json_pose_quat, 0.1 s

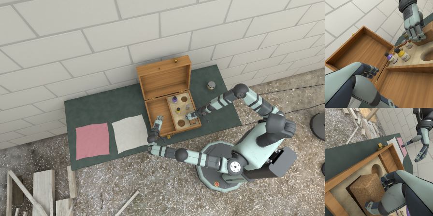R 491 64 915, 13 -19 -97, 49 87 -11, 41, tips 12 12 104, 18 65 105, 4 66 105, -10 66 103. L 618 279 973, 20 -35 -92, -47 79 -40, 81, tips 13 10 103, 18 -89 104, 3 -89 105, -11 -90 102. Base. Camera 276 567 2484, 26 -24 -94, -70 -71 -1
{"right": {"position": [0.491, 0.064, 0.915], "rotation": [0.087, 0.246, 0.962, -0.079], "gripper": 0.041, "thumb": [0.012, 0.012, 0.104], "index": [0.018, 0.065, 0.105], "middle": [0.004, 0.066, 0.105], "ring": [-0.010, 0.066, 0.103]}, "left": {"position": [0.618, 0.279, 0.973], "rotation": [0.053, -0.258, 0.944, -0.199], "gripper": 0.081, "thumb": [0.013, 0.010, 0.103], "index": [0.018, -0.089, 0.104], "middle": [0.003, -0.089, 0.105], "ring": [-0.011, -0.090, 0.102]}, "base": [0.000, 0.000, 0.000]}

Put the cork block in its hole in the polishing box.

{"right": {"position": [0.488, 0.062, 0.911], "rotation": [0.116, 0.251, 0.960, -0.043], "gripper": 0.026, "thumb": [0.012, 0.032, 0.100], "index": [0.018, 0.056, 0.104], "middle": [0.004, 0.059, 0.104], "ring": [-0.011, 0.062, 0.102]}}
